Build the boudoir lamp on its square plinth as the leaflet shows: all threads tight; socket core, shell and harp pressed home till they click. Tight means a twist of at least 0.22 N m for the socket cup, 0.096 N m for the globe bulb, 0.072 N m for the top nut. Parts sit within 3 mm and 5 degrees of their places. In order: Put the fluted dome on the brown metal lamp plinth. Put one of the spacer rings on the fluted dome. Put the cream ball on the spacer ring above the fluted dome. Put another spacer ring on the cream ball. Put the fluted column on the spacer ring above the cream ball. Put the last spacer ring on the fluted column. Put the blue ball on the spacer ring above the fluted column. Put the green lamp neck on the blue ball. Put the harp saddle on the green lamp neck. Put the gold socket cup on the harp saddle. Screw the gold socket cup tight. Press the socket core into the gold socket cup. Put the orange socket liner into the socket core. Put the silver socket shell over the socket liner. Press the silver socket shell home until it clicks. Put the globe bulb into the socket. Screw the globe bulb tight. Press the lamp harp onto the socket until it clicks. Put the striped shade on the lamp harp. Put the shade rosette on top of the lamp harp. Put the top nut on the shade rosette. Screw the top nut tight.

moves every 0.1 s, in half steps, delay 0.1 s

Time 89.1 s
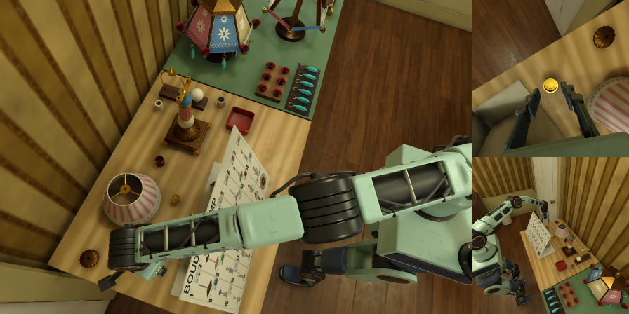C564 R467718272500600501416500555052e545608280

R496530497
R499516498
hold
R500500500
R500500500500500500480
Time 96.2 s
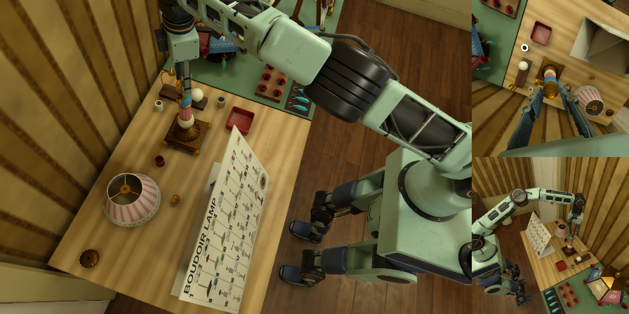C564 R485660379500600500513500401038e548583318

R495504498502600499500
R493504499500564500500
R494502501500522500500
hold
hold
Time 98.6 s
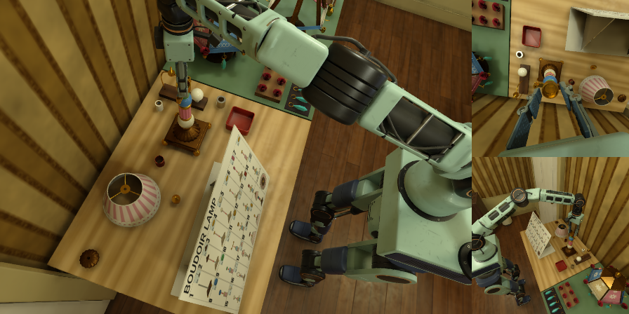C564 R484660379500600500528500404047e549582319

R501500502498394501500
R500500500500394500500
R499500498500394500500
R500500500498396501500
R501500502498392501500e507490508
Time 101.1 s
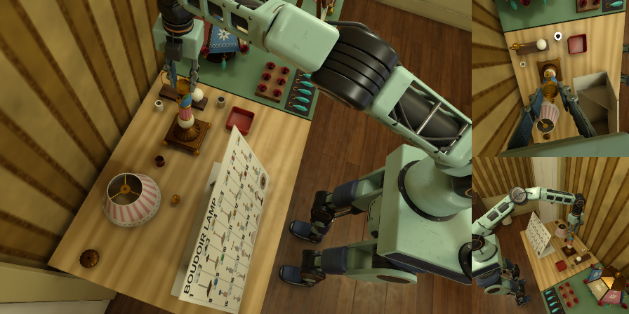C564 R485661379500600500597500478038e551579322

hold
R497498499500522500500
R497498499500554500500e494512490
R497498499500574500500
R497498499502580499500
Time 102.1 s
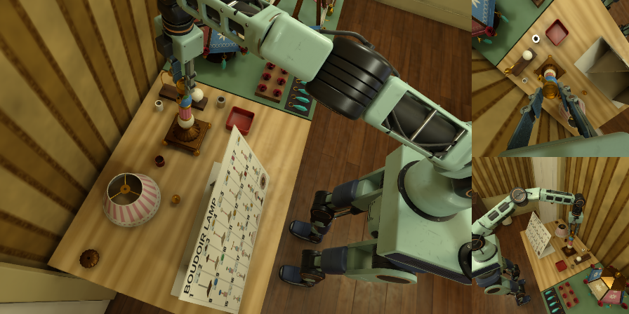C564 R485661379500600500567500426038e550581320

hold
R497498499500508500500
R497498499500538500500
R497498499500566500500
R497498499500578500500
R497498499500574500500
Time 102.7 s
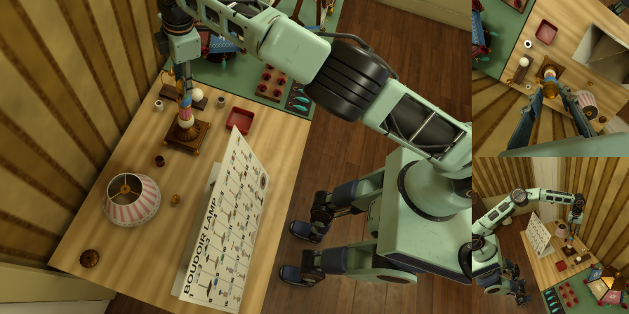C564 R485661379500600500532500405038e549582319

R496498500500546500500
hold
hold
R500500500500500500500
hold
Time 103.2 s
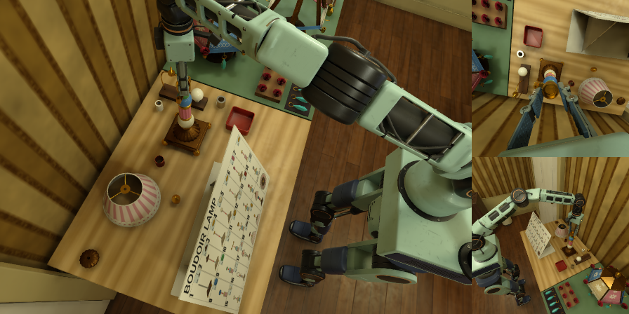C564 R485661379501600500512500401038e549583319

hold
hold
hold
R498500501500500500510
hold
hold
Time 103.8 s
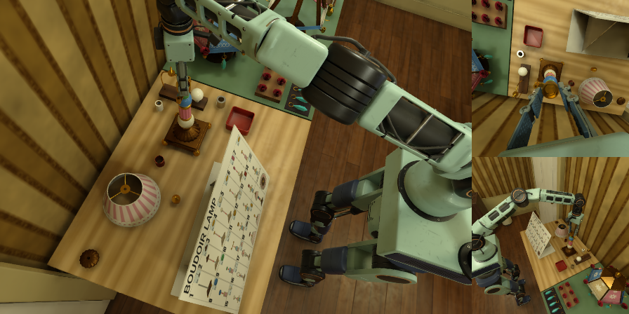C564 R485661379501600500512500401048e549583319

hold
R502500499500482500500
R499500498499444503500
R497498499499414503500
R500498500500406500500
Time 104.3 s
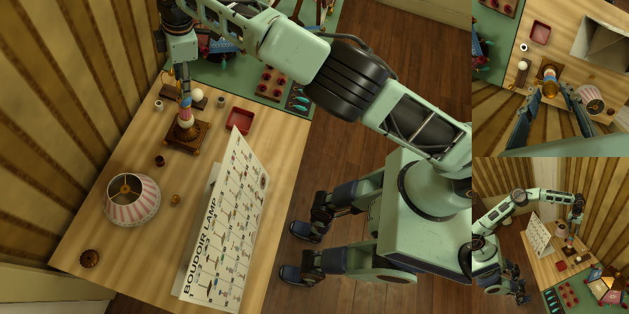C564 R484661379500600500539500408048e549582319

R500500500500404500500
R500500500500404500500
R501500502500404500500e504494507
R500498500498406501500
R499500498498404501500
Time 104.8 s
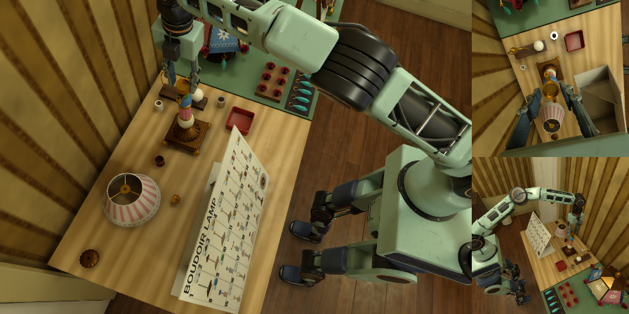C564 R484661379500600500599500484048e551578323

R500500500500404500500
R501500502500424500500
R500500500500460500500
hold
hold
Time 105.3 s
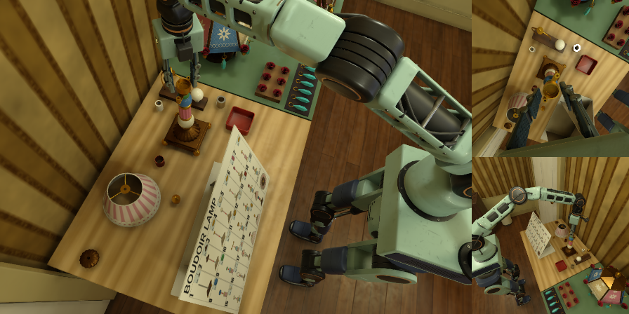C564 R484661379500600500593500537048e553577325

R500500500500502500478
hold
hold
hold
hold
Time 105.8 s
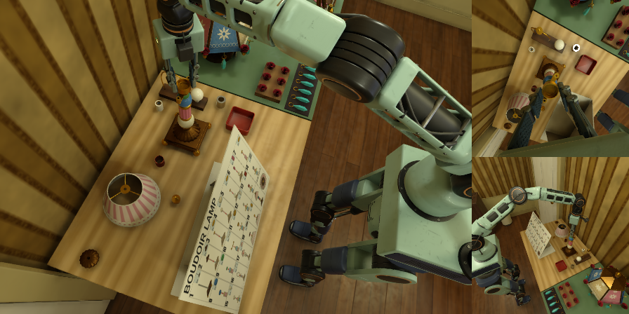C564 R485661379500600500593500537038e553577325

hold
R497500499500514500500
R497500499500546500500
R497500499500572500500e491510489
R497500499500580500500
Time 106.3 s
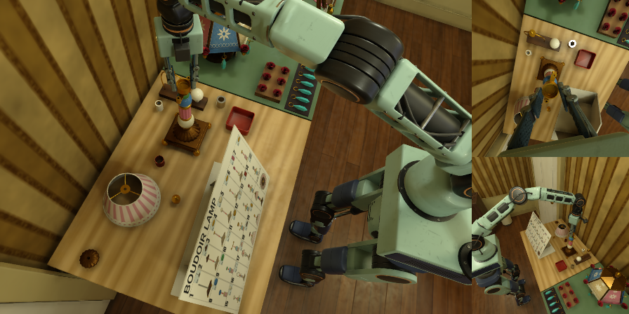C564 R485661379500600500600500507037e552578323

R497500499500566500500
R497500499500532500500
hold
R497500499500502500500
hold
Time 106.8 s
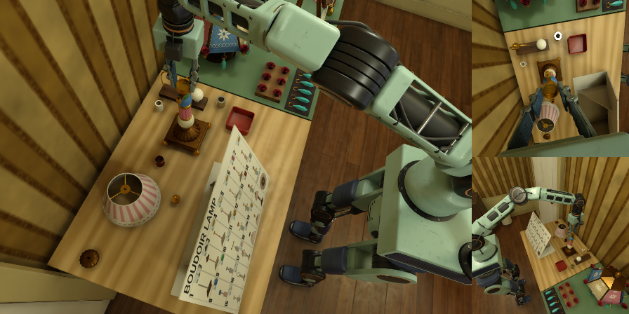C564 R485661379500600500597500477037e551578322

R497500499500516500500
R497500499502548499500
R497500499502572499500
R497500499500580500500
R497500499500566500500
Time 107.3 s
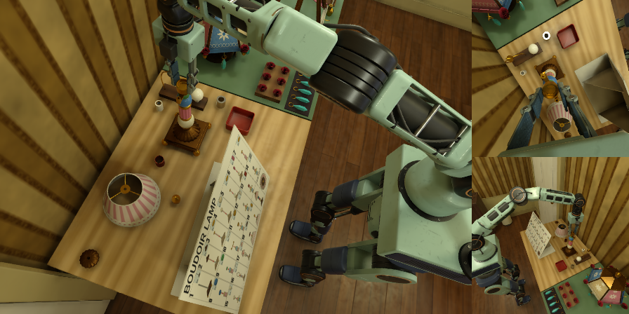C564 R485661379500600500582500442037e551579321

R497500499500534500500
R497498499500510500500
hold
hold
R497498499500534500500
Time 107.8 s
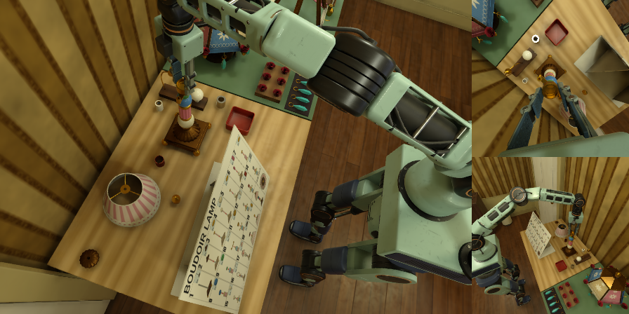C564 R485661379500600500566500425037e550580321

R497498499500568500500e493514492
R497498499500578500500
R497498499500574500500
R497498499500546500500
R496498500500518500500
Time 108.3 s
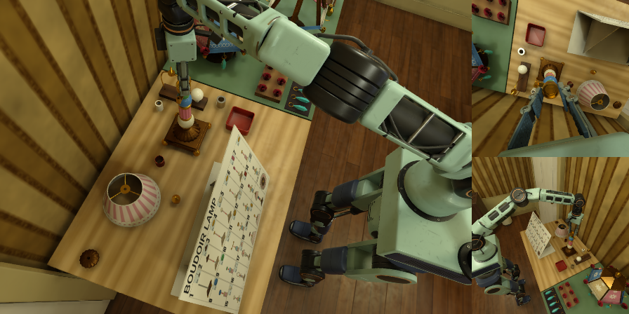C564 R485661379500600500513500401037e549582319

hold
hold
R500500500500500500500
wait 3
R500500500500500500510
hold
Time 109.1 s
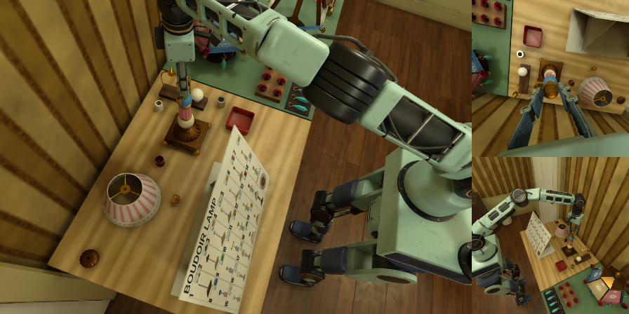C564 R485661379500600500511500401038e549582319

hold
hold
R500500500500498500500
R497500499500466500500
R497500499500428500500
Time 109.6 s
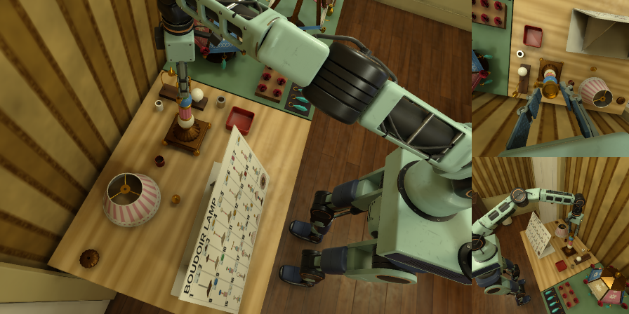C564 R485661379500600500515500401048e549582319

R498498501500408500500
R500498500498404501500
R500498500498404501500
R500500500500406500500e505492504
R500500500500404500500
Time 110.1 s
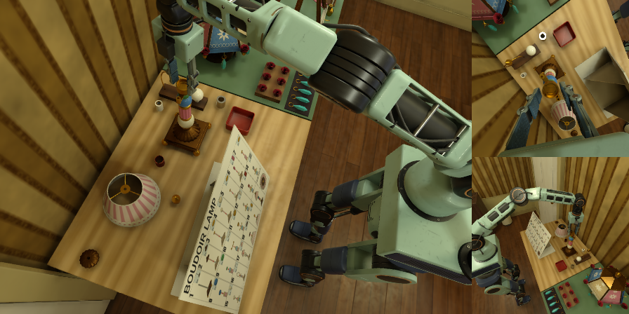C564 R485661379500600500585500447048e551580322

R499500498498402501500
R500500500498404501500
R501500502500406500500
R500500500500438500500
hold
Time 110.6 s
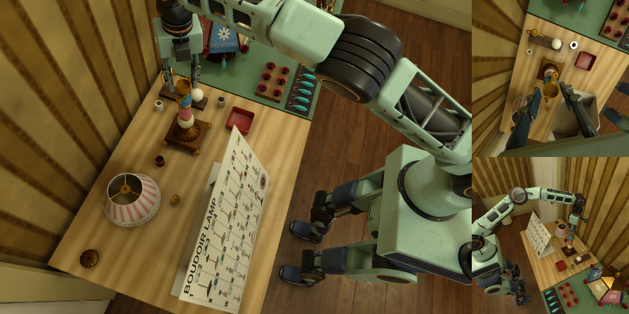C564 R484661379500600500594500535048e553577325

R500500500500496500500
R500500500500500500479
hold
hold
hold
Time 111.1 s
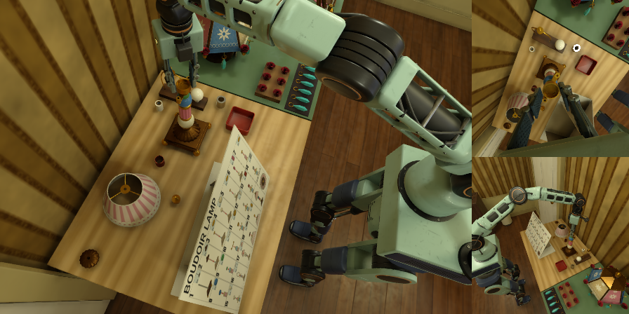C564 R485661379501600500593499537039e553577325

hold
hold
R497500499500502500500
R497500499500528500500e498506492
R497500499500560500500
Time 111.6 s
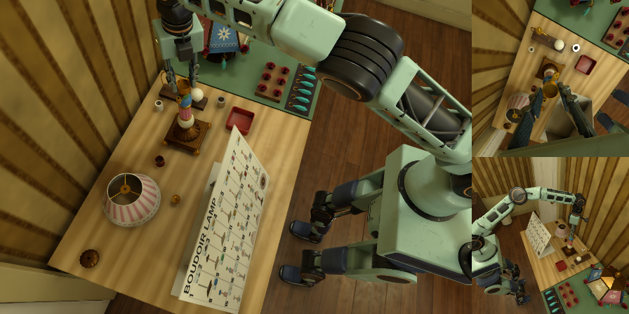C564 R485661379501600500596499529038e552577324

R497500499500576500500
R497500499501578502500
R497500499500554500500
R497500499500522500500
hold
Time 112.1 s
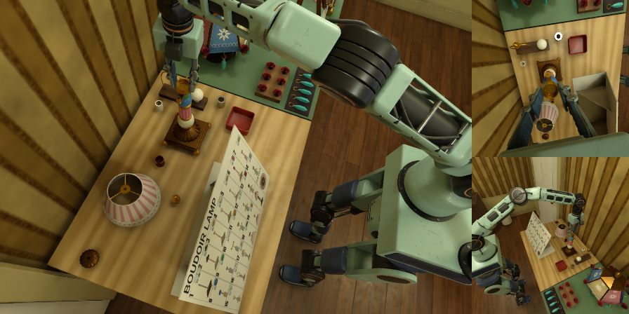C564 R485661379500600500597500478038e552578323

hold
R497500499500534500500
R497500499502568499500
R497500499502580499500e492512486
R497500499500574500500
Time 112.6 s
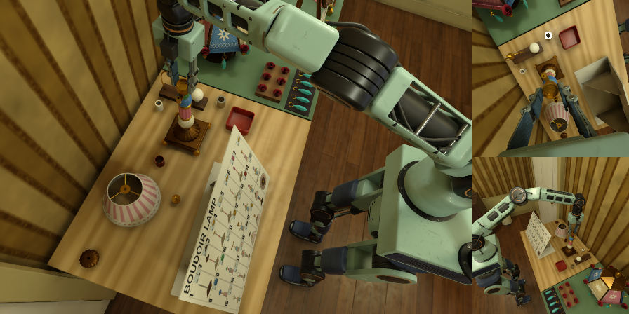C564 R485661379500600500585500447038e551579322

R497500499500546500500
R497500499500516500500
hold
hold
R497500499500534500500
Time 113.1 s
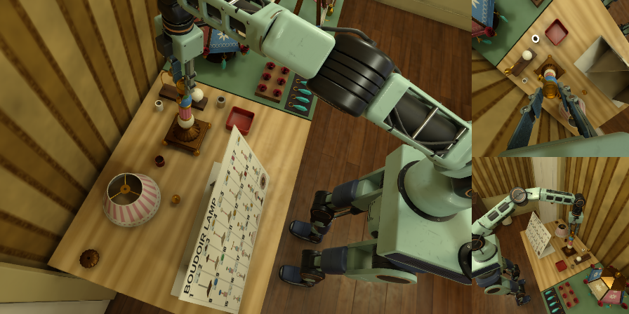C564 R485661379500600500566500425038e550580321

R497500499500568500500
R497500499502578499500
R496500500502576499500
R496500500500548500500
hold
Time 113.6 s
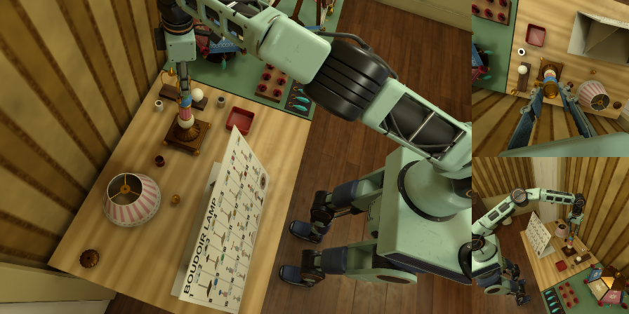C564 R485661379501600500513500401038e549582320

R497500499501504502500
hold
hold
R496500500500500500510
R496500500500500500509
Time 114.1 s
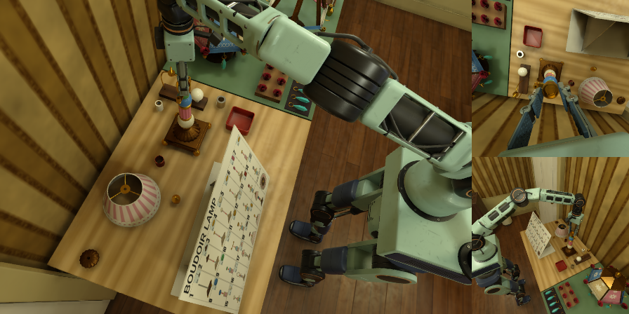C564 R485661379500600500511500401038e549582320

hold
R502500499
R502500499501492502500
R500500500501458502500e501496497
R500500500500422500500
